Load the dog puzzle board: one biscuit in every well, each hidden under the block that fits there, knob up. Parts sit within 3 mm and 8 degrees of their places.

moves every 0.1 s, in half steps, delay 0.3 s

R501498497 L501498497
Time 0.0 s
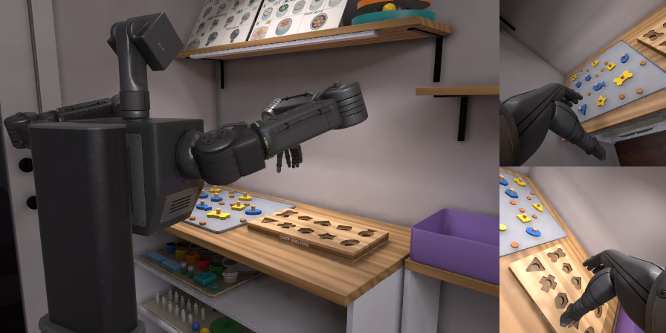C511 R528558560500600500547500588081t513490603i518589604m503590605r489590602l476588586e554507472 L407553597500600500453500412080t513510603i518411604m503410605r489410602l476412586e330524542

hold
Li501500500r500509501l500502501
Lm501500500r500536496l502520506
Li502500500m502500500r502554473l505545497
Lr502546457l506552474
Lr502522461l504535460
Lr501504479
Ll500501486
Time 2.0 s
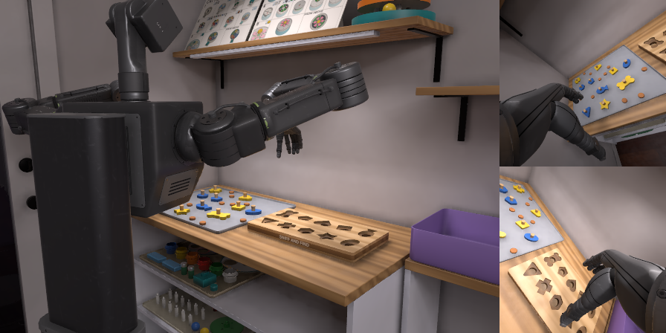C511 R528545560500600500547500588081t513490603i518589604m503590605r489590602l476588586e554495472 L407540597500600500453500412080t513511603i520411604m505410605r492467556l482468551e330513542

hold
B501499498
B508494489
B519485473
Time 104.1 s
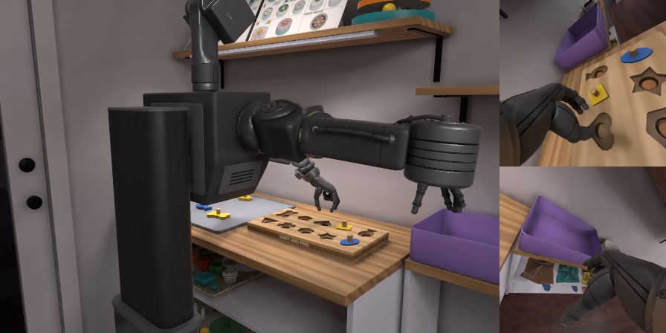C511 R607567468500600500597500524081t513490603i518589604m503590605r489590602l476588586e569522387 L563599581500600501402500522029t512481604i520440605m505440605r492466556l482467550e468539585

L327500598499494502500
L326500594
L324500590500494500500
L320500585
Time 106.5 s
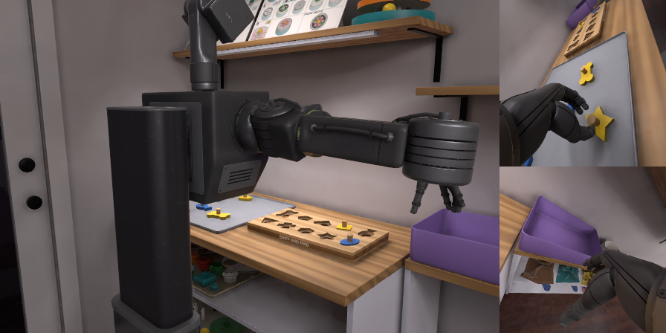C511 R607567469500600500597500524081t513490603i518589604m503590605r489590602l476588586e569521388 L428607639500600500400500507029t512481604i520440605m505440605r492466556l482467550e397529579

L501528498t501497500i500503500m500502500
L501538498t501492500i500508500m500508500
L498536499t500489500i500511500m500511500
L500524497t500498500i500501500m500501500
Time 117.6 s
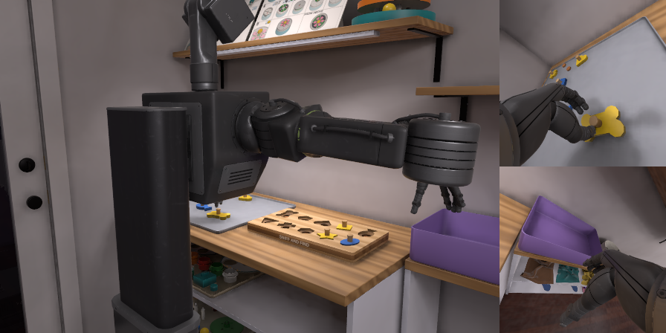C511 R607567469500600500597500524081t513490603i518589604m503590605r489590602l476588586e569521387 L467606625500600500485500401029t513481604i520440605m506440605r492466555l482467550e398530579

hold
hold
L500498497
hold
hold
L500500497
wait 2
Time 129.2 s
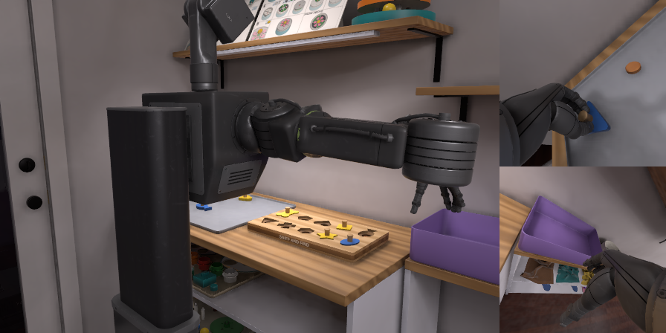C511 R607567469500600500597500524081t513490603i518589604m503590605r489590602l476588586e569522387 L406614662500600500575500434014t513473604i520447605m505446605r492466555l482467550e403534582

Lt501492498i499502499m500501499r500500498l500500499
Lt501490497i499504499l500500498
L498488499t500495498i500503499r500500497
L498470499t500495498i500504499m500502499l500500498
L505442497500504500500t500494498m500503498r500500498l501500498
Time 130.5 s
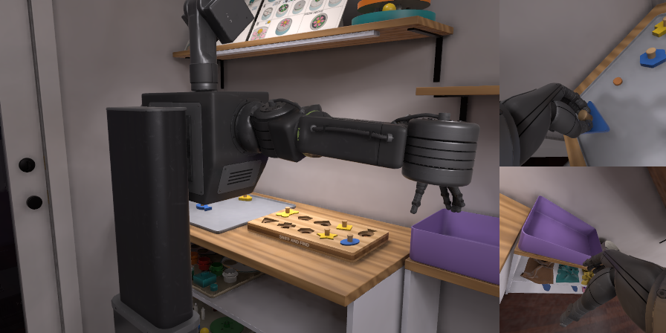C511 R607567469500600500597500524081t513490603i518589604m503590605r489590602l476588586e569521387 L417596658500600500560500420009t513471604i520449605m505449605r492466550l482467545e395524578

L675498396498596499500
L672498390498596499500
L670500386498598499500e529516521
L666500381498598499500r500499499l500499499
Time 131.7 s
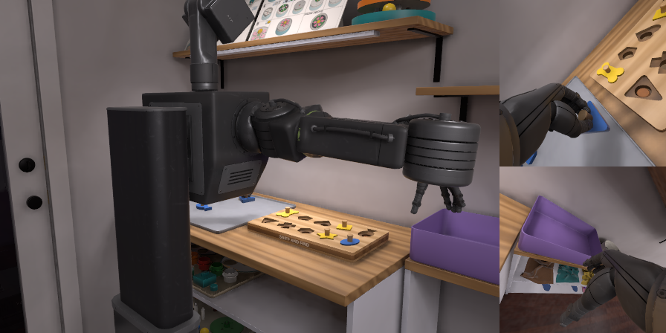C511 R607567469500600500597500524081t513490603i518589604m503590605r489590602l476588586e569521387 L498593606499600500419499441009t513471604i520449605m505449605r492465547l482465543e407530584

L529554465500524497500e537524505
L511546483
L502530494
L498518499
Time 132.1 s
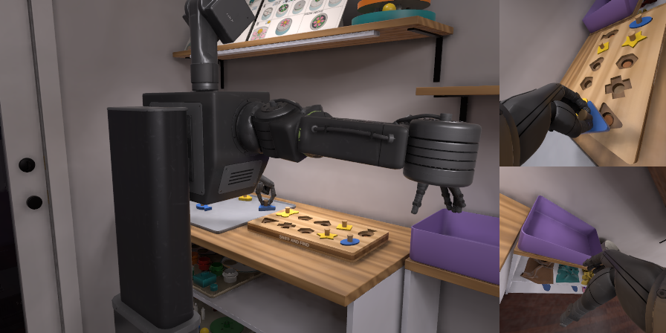C511 R607567468500600500597500524081t513490603i518589604m503590605r489590602l476588586e569522387 L515598591499600500403499478009t513471604i520449605m505449605r492465547l482465543e419537588

L498510499
L498506499
hold
hold
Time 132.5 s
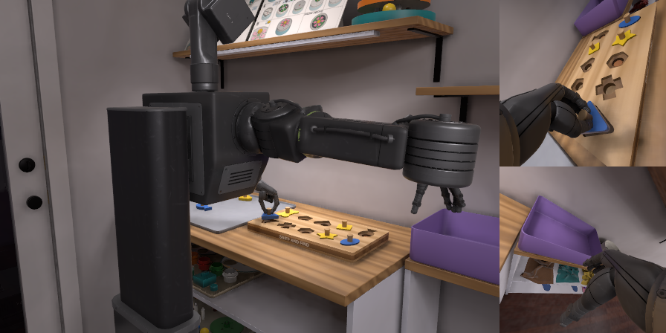C511 R607567468500600500597500524081t513490603i518589604m503590605r489590602l476588586e569522387 L516604589500600500402500482009t513471604i520449605m505449605r492465547l482465543e421539588

hold
hold
L498500499500494500500
L497504500500490500500
L498508499500490500500
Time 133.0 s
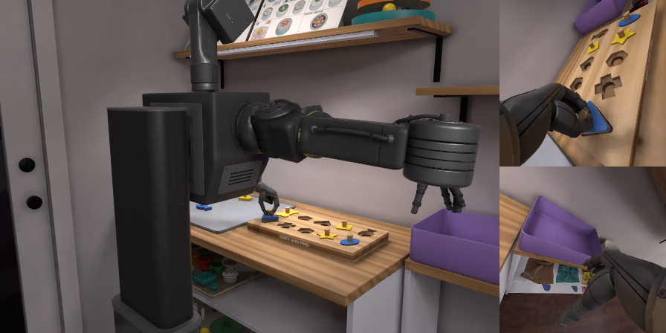C511 R607567468500600500597500524081t513490603i518589604m503590605r489590602l476588586e569522387 L516605589500600500402500482009t513471604i520449605m505449605r492465547l482465543e421539588

L497510500
L498512499
L497512500
L498512499
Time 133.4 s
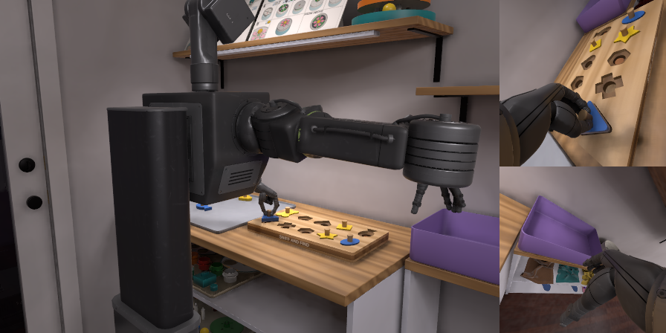C511 R607567468500600500597500524081t513490603i518589604m503590605r489590602l476588586e569522387 L516606589500600500403500478009t513471604i520449605m505449605r492465547l482465543e421540587

L498510499
L498508499
hold
hold
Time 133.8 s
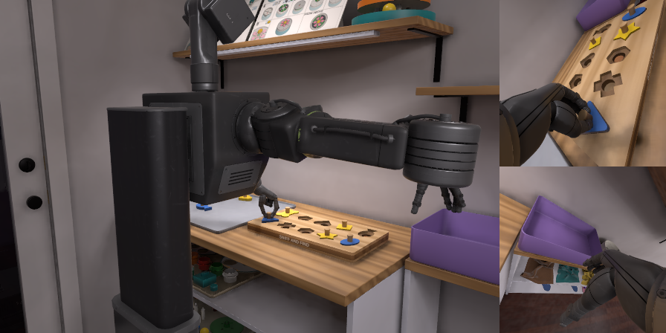C511 R607567468500600500597500524081t513490603i518589604m503590605r489590602l476588586e569522387 L516608589500600500403500477009t513471604i520449605m505449605r492465547l482465543e422541587

hold
Lt502492498i499504499m500503499r500499500
Lt501497500i500502500m500501500
Lt500501500i500499500m500499500r500501500
Lt500501500i500499500m500499500r500501500
Lt500502500i500498500m500498500
Lt500502500i500497500m500497500
Lt500503500i500497500m500497500
Lr500500501l500500501
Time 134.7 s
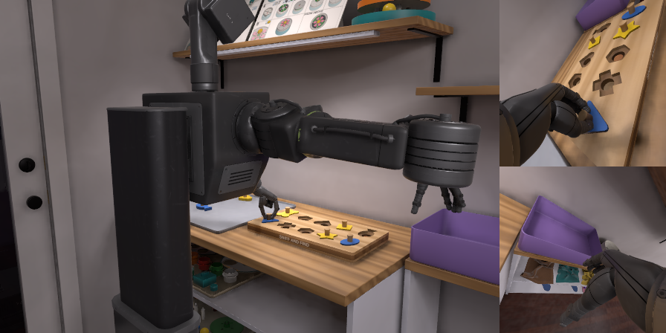C511 R607567468500600500597500524081t513490603i518589604m503590605r489590602l476588586e569522387 L516609589500600500403500477012t513473604i521448605m505448605r492465547l482465543e422541587

Lt500503500r500501503l500501503
Lm500499500
L497496500i499499500r500501506l500502505
L498488499l500500503
L498476499
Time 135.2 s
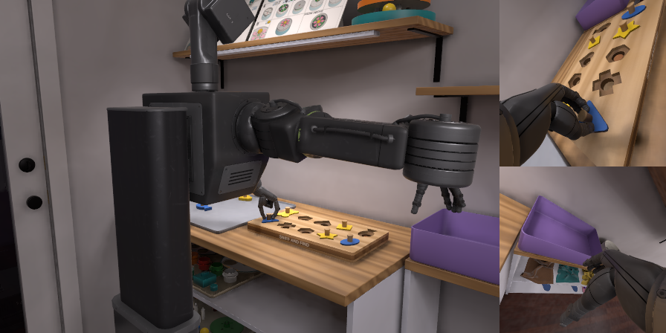C511 R607567468500600500597500524081t513490603i518589604m503590605r489590602l476588586e569522387 L516609589500600500403500477019t513476604i521445605m505445605r492466549l482466544e422541587

L498460499r499500502l501500502
L498450499
L498452499l500500501
L498464499l500500501
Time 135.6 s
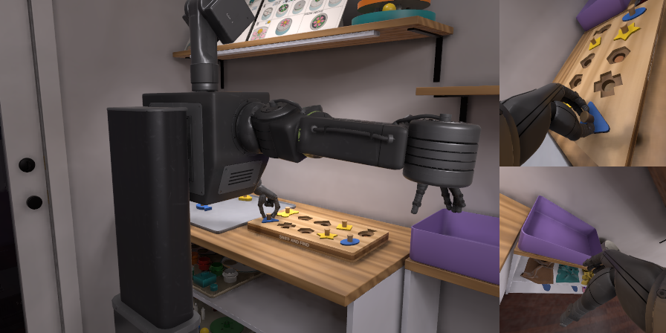C511 R607567468500600500597500524081t513490603i518589604m503590605r489590602l476588586e569522387 L516607589500600500403500477020t513477604i520444605m505444605r492466554l482466548e422541587

L498476499
hold
hold
hold
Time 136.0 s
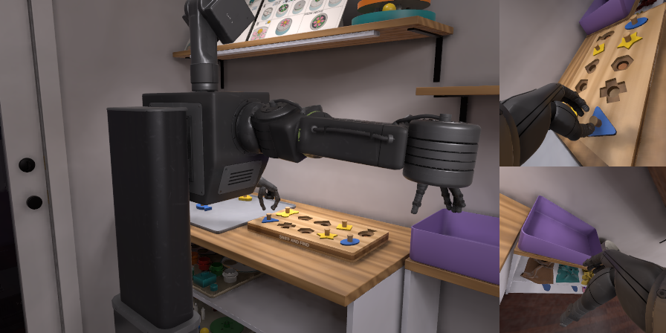C511 R607567468500600500597500524081t513490603i518589604m503590605r489590602l476588586e569522387 L516599589500600500403500477020t513477604i520444605m505444605r491467555l482467550e421538588

hold
B499502496
B498510486
B496521470
B495531454
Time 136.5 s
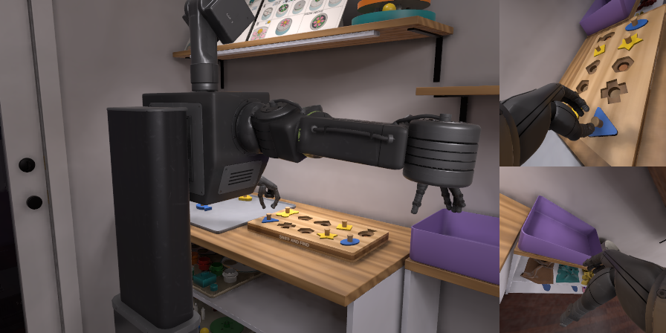C511 R607567468500600500597500524081t513490603i518589604m503590605r489590602l476588586e569522387 L516599589500600500403500477020t513477604i520444605m505444605r491467555l482467550e420537588

B494539442
B493546433
B493549428
B493549427
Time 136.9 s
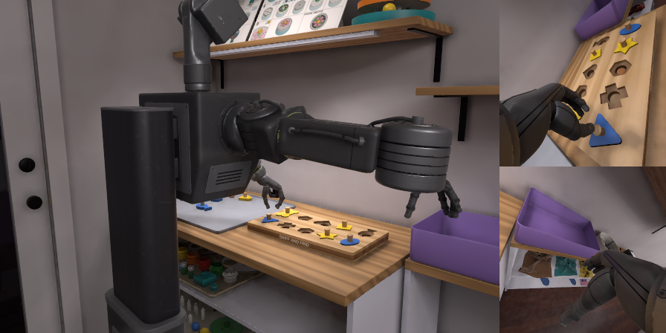C511 R599567459499600501599500514081t513490603i518589604m503590605r489590602l476588586e556522384 L521598589500600500401500487020t513477604i520444605m505444605r491467555l482467550e423537595

B493547431
B494542438
B495535449
B496525463
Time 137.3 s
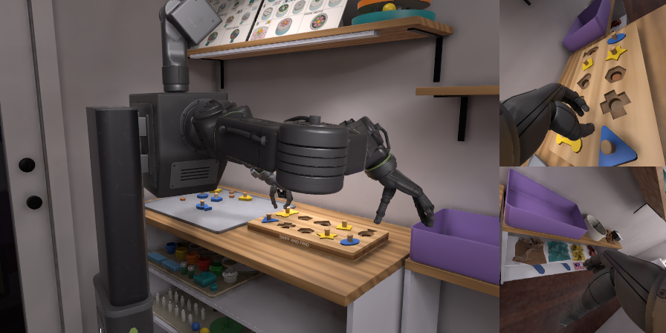C511 R578567445500600501600500494081t513490603i518589604m503590605r489590602l476588586e522522380 L528599588500600500400500508020t513477604i520444605m505444605r491467555l482467550e435537614

B497514479
hold
hold
hold
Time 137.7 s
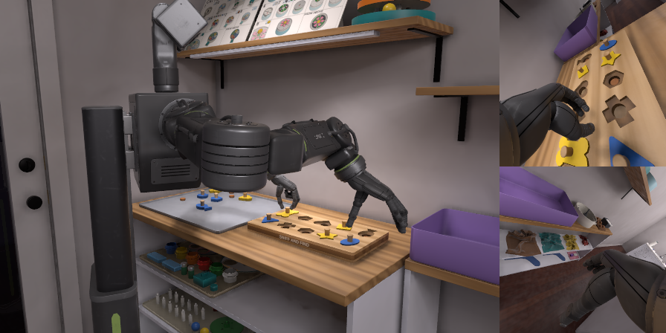C511 R563566439500600500598500480081t513490603i518589604m503590605r489590602l476588586e496522382 L533599587500600500402500521020t513477604i520444605m505444605r491467555l482467550e446538626

hold
hold
L495500503
hold
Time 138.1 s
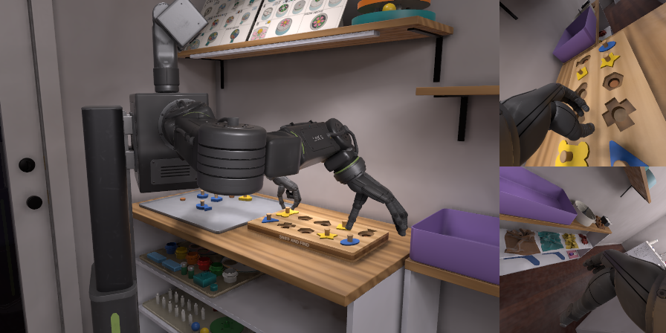C511 R564567437500600501598500480081t513490603i518589604m503590605r489590602l476588586e494522382 L534598586500600500402500522020t513477604i520444605m505444605r491467555l482467550e447537627

hold
hold
E506500
E527500
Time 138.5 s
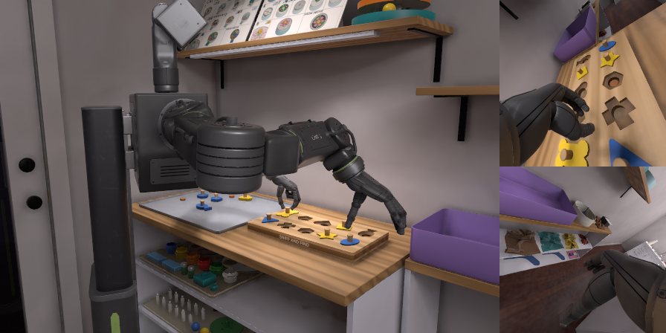C511 R563567438500600500598500480081t513490603i518589604m503590605r489590602l476588586e494522382 L533599586500600500402500522020t513477604i520444605m505444605r491467555l482467550e447537627

E559501
E594501
E622502
E637502
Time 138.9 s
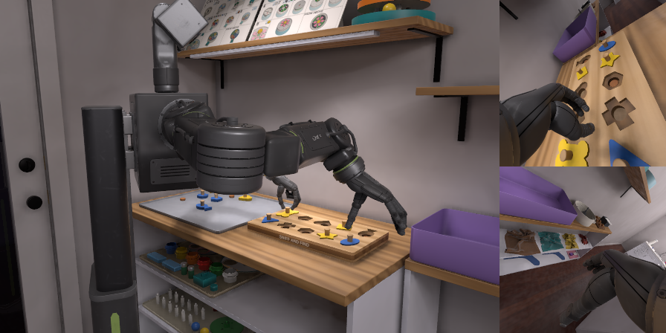C511 R563567438500600501598500480081t513490603i518589604m503590605r489590602l476588586e494522382 L533599586500600500402500522020t513477604i520444605m505444605r491467555l482467550e447538627

E637502
E621502
E592502
E555501
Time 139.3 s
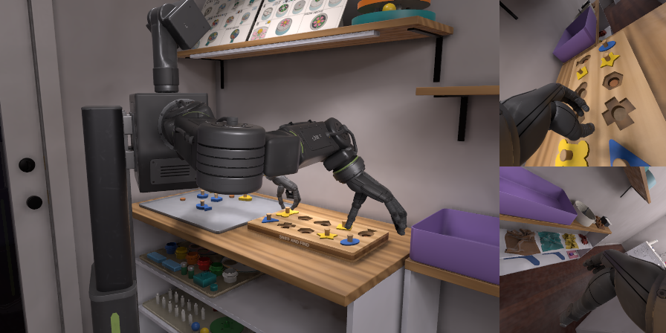C511 R563567438500600501598500480081t513490603i518589604m503590605r489590602l476588586e494522382 L534599586500600500402500522020t513477604i520444605m505444605r491467555l482467550e447538627

hold
hold
hold
hold
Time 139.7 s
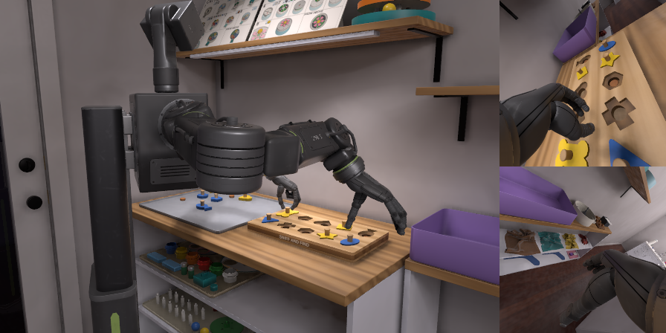C511 R563567438500600501598500480081t513490603i518589604m503590605r489590602l476588586e494522382 L533599586500600500402500522020t513477604i520444605m505444605r491467555l482467550e447538627

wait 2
L492498518500492500500t500504500i500497500m500496500
L488498539500480500500t500508500i500492500m500492500
L479500571500466500500
L470500598500452500500
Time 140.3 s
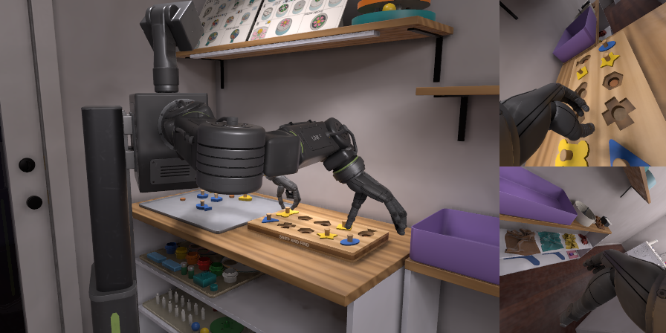C511 R563567438500600501598500480081t513490603i518589604m503590605r489590602l476588586e494522382 L533599586500600500402500522020t513477604i520444605m505444605r491467555l482467550e447538627

L459500628500440500500
L450498649500428500500
L441500666500422500500
L434500675502416499500
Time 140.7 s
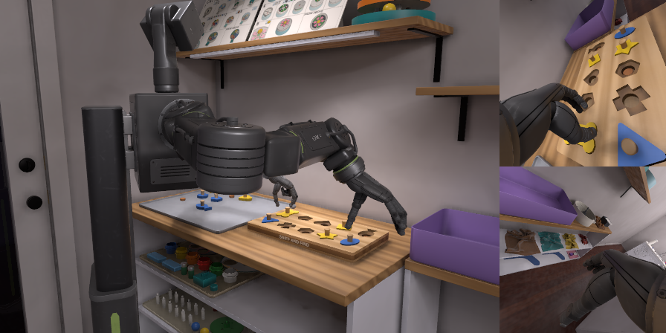C511 R563567438500600501598500480081t513490603i518589604m503590605r489590602l476588586e494522382 L530599598500600500400500502035t513484604i520436605m505436605r491467555l482467550e442536628

L427500678502416499500
L421498680502414499500
L416498678502416499500
L411498677502416499500
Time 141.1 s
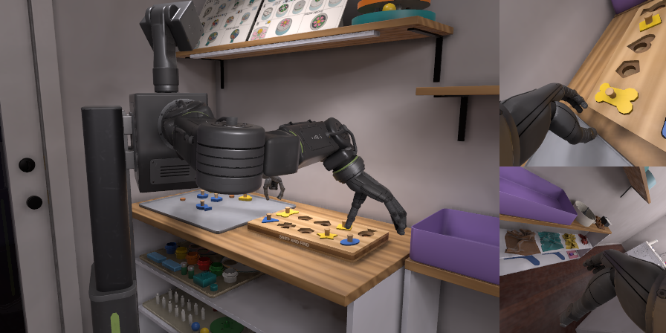C511 R563567438500600501598500480081t513490603i518589604m503590605r489590602l476588586e494522382 L521599624500600499409500459036t513485604i520436605m505436605r491467555l482467550e430532629

L405500673503416501500
L402500670501418502500
L396500666501418502500
L395498663500418500500
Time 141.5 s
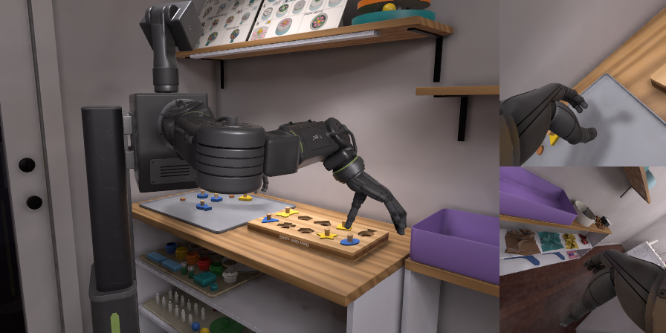C511 R563567438500600501598500480081t513490603i518589604m503590605r489590602l476588586e494522382 L508599653501600499437500422036t513485604i520436605m505436605r491467555l482467550e423528629

L395500652502422499500e519504503
L398504638503428501500
L411516613503440501500
L429528586503452501500
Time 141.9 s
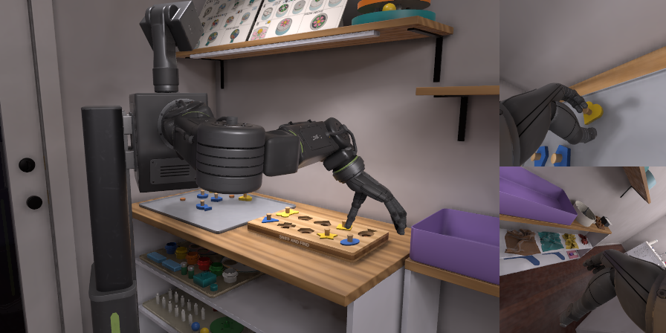C511 R563567438500600501598500480081t513490603i518589604m503590605r489590602l476588586e494522382 L492599681500600499478499402036t513485604i520436605m505436605r491467555l482467550e421527629

L455540555503470501500
L477542529501484502500
L491530510
L496516501
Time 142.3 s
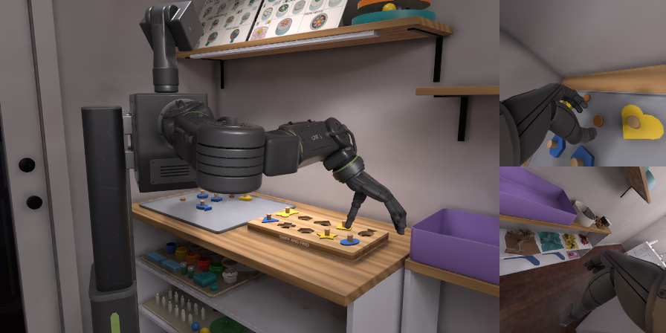C511 R563567438500600500598500480081t513490603i518589604m503590605r489590602l476588586e494522382 L478602699501600500511499401036t513485604i520436605m505436605r491467555l482467550e426529629

hold
L499500496502500499500
hold
hold
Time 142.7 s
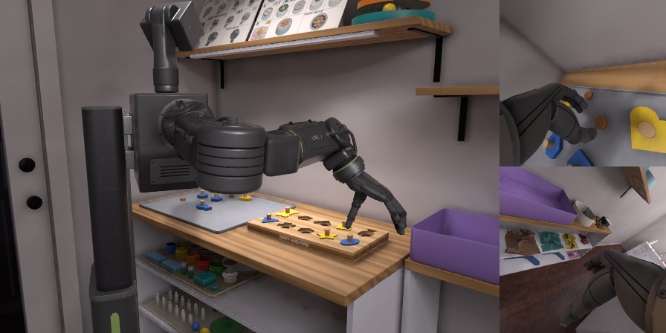C511 R563567438500600500598500480081t513490603i518589604m503590605r489590602l476588586e494522382 L476607702500600499516499401036t513485604i520436605m505436605r491467555l482467550e430533629

hold
L499514498
L501530497
L501546497
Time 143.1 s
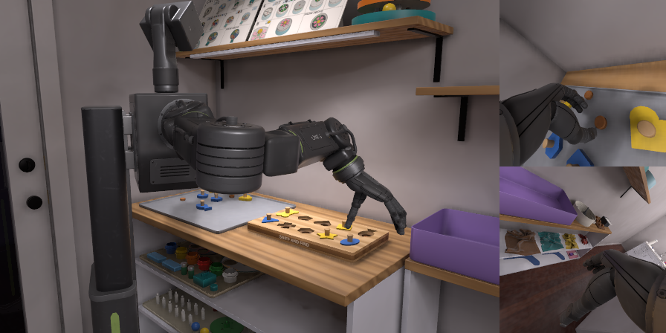C511 R563567438500600500598500480081t513490603i518589604m503590605r489590602l476588586e494522382 L476607701500600500516500401036t513485604i520436605m505436605r491467555l482467550e430533629

L499550498t500497500i500503500m500502500
L500542500t500495500i500505500m500504500
L497530499m500504500
L497516499t500496500i500505500m500504500
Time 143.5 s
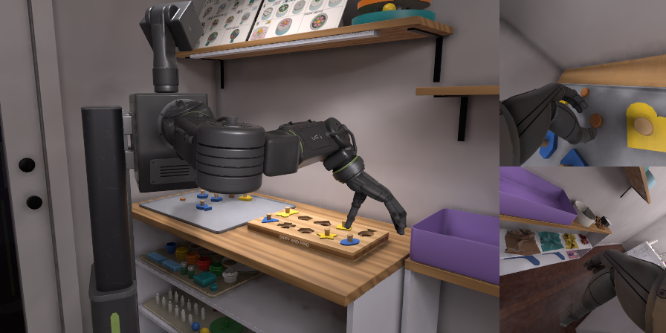C511 R563567438500600500598500480081t513490603i518589604m503590605r489590602l476588586e494522382 L476612701500600500516500401036t513485604i520436605m505436605r491467555l482467550e432535629

Lt500496500i500505500m500504500
Lm500504500
Lt499500500i500501500m500500501
Lt500496499i500503499m500501500l500500499
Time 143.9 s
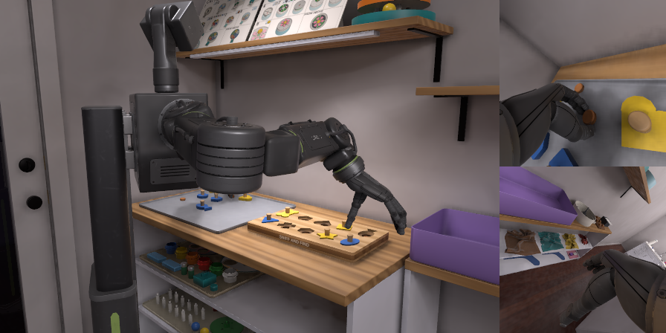C511 R563567438500600500598500480081t513490603i518589604m503590605r489590602l476588586e494522382 L476617701500600500516500401026t513480604i520442605m505441605r491467555l482467550e434538628

Lt501491498i500505499m500503499r500500498l500500498
Lt501489497i499506498m500504498l501500498
Lr500500497l501500498
L499490498t501490498i499508498m500503499l501499498
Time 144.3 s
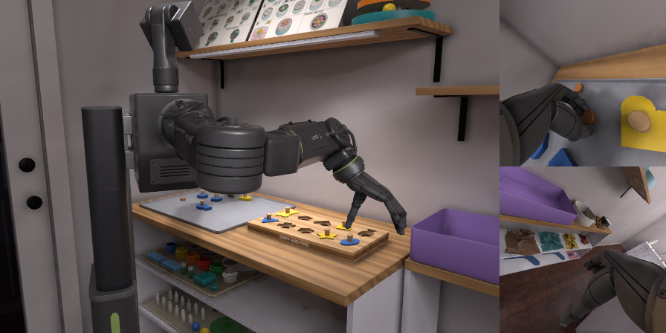C511 R563567438500600500598500480081t513490603i518589604m503590605r489590602l476588586e494522382 L476617701500600500516500401022t512478604i520444605m505443605r491467555l482467550e435539628

L499474498r500500498
L503448492500502500500t502491498r500500498l500500498
L513424480500510500500t502490497r500500498l500500498
L529414454500522500500
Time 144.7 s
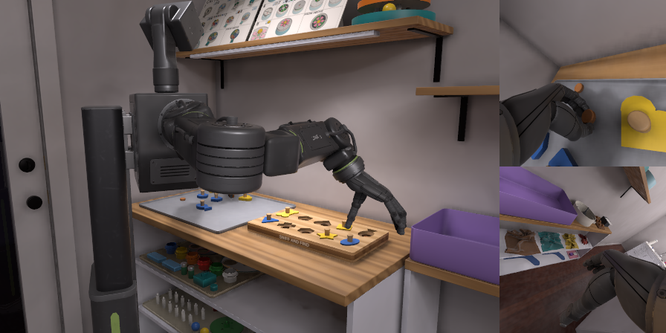C511 R563567438500600500598500480081t513490603i518589604m503590605r489590602l476588586e494522382 L476617701500600500516500401019t512476604i520443605m505446604r491467552l482466547e435538628

L552418421500538500500r500499498l500500498
L574438389500552500500
L589460366498564501500
L593480351498570501500t502490498r500499498l500499499
